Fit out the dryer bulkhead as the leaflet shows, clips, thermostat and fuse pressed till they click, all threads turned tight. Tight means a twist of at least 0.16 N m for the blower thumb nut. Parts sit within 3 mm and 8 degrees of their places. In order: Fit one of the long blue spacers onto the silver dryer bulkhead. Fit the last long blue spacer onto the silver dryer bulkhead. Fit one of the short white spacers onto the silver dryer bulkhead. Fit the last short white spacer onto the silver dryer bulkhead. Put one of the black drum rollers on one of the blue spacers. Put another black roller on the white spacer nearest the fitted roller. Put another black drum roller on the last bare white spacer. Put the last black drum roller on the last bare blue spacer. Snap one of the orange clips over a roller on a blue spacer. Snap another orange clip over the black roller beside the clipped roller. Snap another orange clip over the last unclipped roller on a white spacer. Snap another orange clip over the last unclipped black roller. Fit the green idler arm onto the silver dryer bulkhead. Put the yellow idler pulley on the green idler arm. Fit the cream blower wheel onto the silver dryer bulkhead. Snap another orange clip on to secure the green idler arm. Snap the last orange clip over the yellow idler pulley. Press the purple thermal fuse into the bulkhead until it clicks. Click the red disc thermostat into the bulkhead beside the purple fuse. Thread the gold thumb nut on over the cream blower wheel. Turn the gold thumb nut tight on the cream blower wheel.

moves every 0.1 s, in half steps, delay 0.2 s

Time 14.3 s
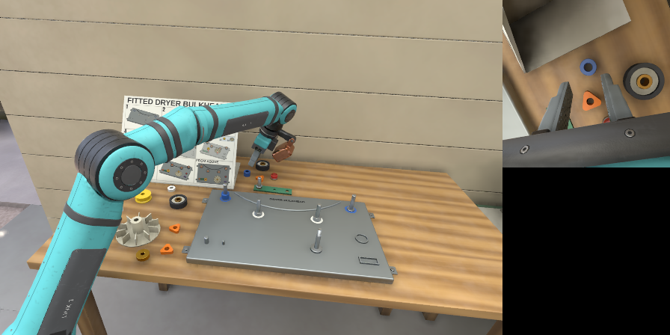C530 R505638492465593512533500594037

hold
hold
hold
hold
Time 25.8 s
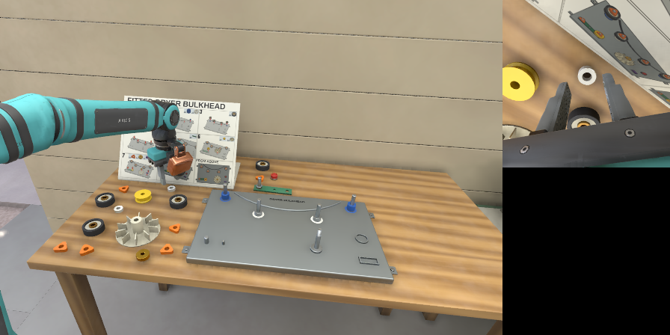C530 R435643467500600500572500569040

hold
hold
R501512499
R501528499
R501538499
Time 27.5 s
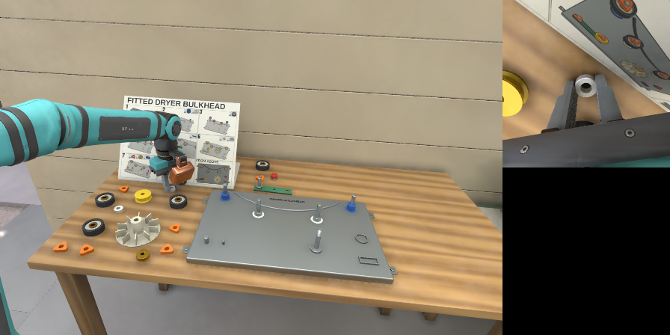C530 R436651466500600500572500569023

R518406490
R536394479
R563398466
R588424454
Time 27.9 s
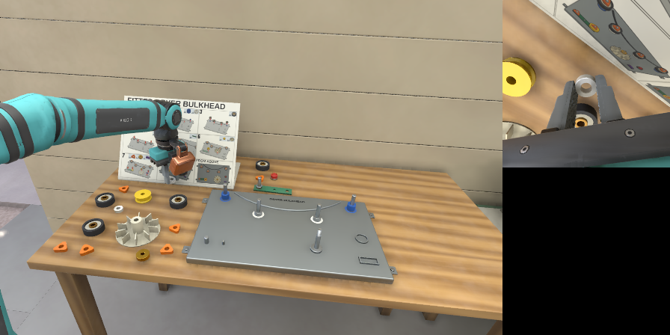C530 R438637465500600500572500569023

R606452447
R615476444
R619488442
R618496441
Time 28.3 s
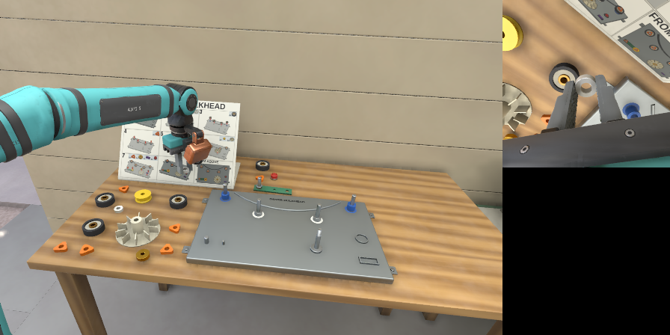C530 R456627457499600500572500569023

R619498440
R619498440
R620498441
R618498441
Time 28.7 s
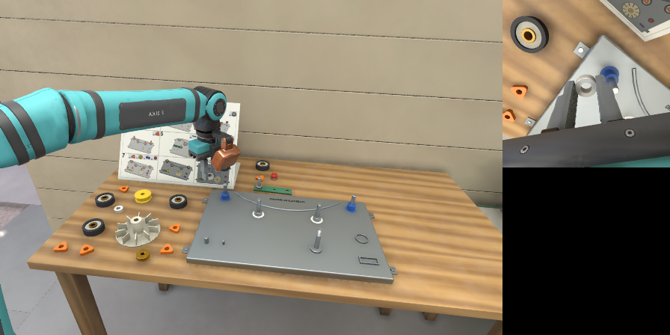C530 R477627447499600500572501569023

R618500441
R612502444
R601504450
R577508460
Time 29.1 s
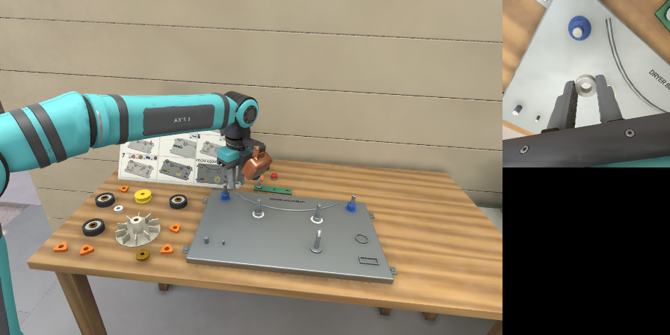C530 R498627436499600500572500569023

R552512472
R527512484
hold
R501500499
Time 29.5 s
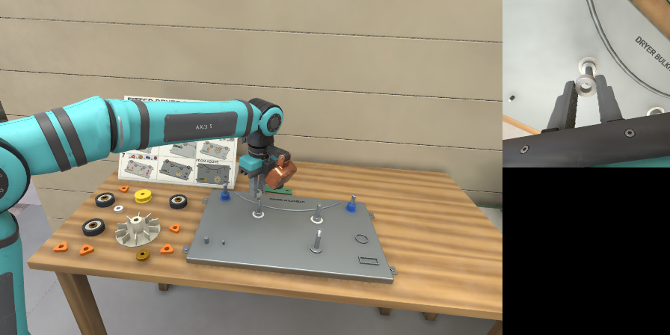C530 R509629431500600500572500569023

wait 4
R496496502
hold
hold
hold
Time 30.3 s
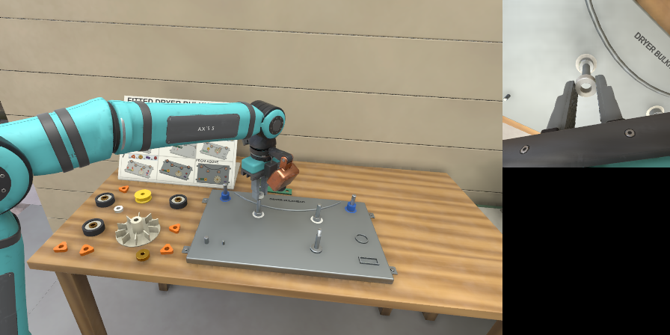C530 R510630431500600500572500569023

R497504500
R497510500501498499500
R497514500500484500500
R497512500500470500500
R499510499500458500500
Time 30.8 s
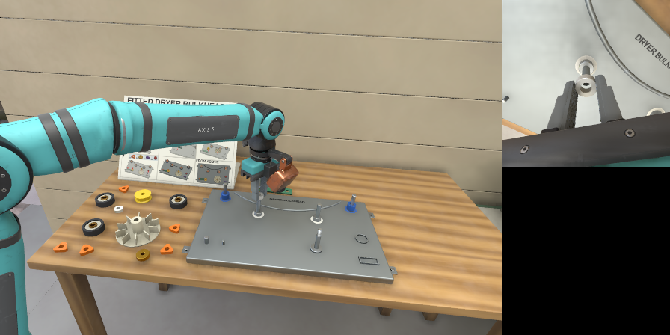C530 R510632431500600500570500571023

R499512499500458500500
R497524500502470499500
R497534499
R497544499
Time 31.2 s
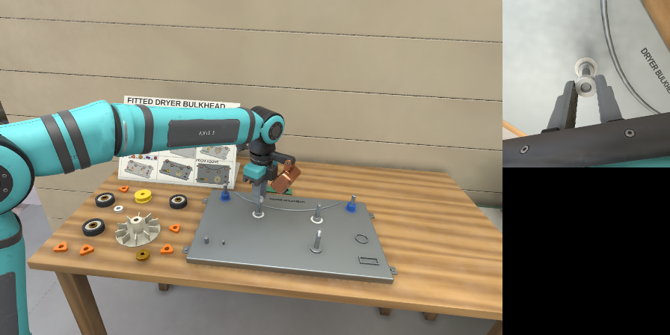C530 R510635431500600500551500586023

R497544499
R497532499
R497518499
hold
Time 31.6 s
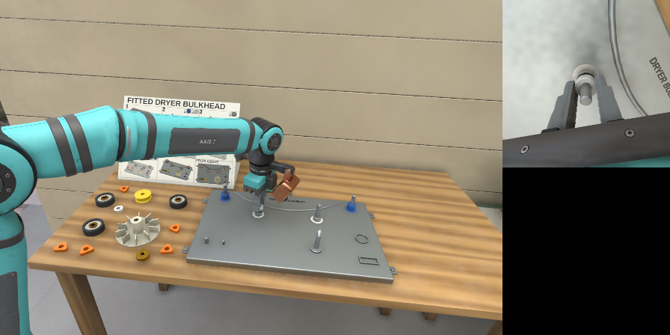C530 R510643431500600500550500586023

hold
R497500499498500501514
hold
R497500499
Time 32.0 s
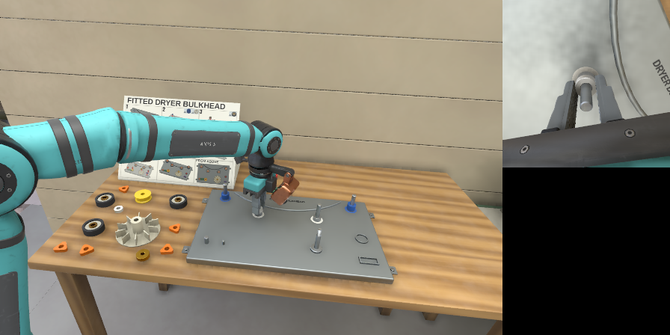C530 R510643431500600500550500586029

hold
R497492499
R494476501
R486458504
R454450513
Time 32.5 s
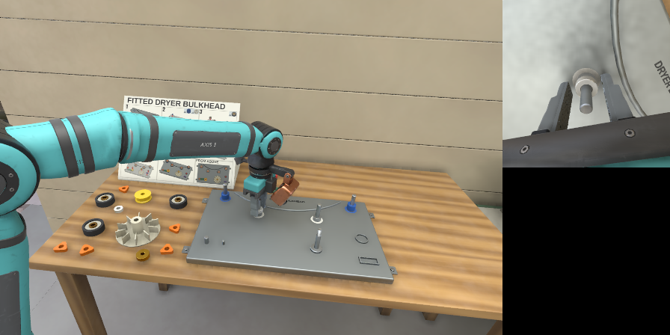C530 R510644431500600500550500586037

R421456523500500500503
R390472529
R378482529
R374490522
